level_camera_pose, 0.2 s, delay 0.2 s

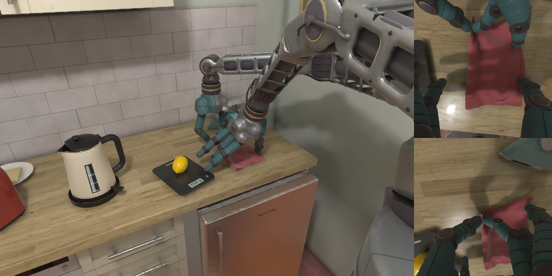R 6 598 1082, 0 100 1, 93 0 36, 0, tips 0 -16 232, 37 124 232, 0 11 235, -37 124 232. L 110 608 954, -22 93 30, 88 5 47, 202, tips 0 119 232, 37 -164 207, 0 -117 234, -37 -164 206. Camera 640, -1 48 88, 100 3 0
R502649520500600501593500536000t500500500i500500500m500500500r500500500 L527652489478593530588505547202t500500500i500500500m500500500r500500500

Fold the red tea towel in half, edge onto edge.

R502649521t500524489m500465481 L527652488477593530588507547202t500498501r500500501
